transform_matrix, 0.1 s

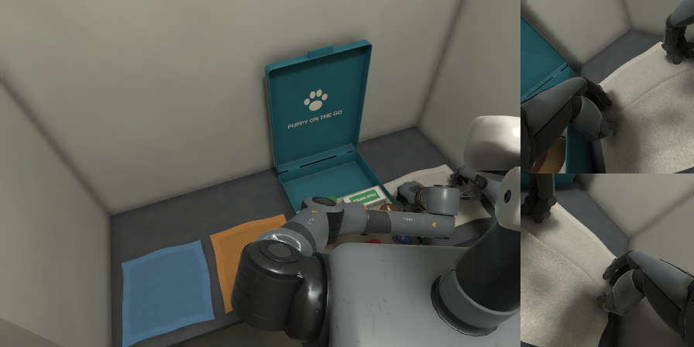R 610 -337 18, 6 -9 -99, 93 36 2, 33, tips 17 24 123, 26 75 124, 6 72 123, -13 40 65. L 543 -167 18, 5 -9 -99, -93 -37 -1, 35, tips 17 -23 123, 26 -75 124, 6 -75 124, -13 -40 65. Base. Camera -96 179 930, 64 13 -76, 9 -99 -9
right matrix: -0.359 0.932 0.058 0.610 0.927 0.363 -0.091 -0.337 -0.106 0.022 -0.994 0.018; gripper: 0.033; thumb: 0.017 0.024 0.123; index: 0.026 0.075 0.124; middle: 0.006 0.072 0.123; ring: -0.013 0.040 0.065
left matrix: 0.366 -0.929 0.048 0.543 -0.925 -0.369 -0.091 -0.167 0.103 -0.011 -0.995 0.018; gripper: 0.035; thumb: 0.017 -0.023 0.123; index: 0.026 -0.075 0.124; middle: 0.006 -0.075 0.124; ring: -0.013 -0.040 0.065
base: 0.000 0.000 0.000

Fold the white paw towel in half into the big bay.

right matrix: -0.365 0.929 0.058 0.610 0.925 0.369 -0.091 -0.337 -0.106 0.021 -0.994 0.014; gripper: 0.004; thumb: 0.018 0.042 0.118; index: 0.025 0.064 0.123; middle: 0.006 0.064 0.122; ring: -0.013 0.040 0.062
left matrix: 0.367 -0.929 0.044 0.544 -0.925 -0.369 -0.092 -0.167 0.102 -0.007 -0.995 0.014; gripper: 0.004; thumb: 0.019 -0.043 0.118; index: 0.025 -0.065 0.123; middle: 0.006 -0.061 0.121; ring: -0.013 -0.040 0.062
base: 0.000 0.000 0.001
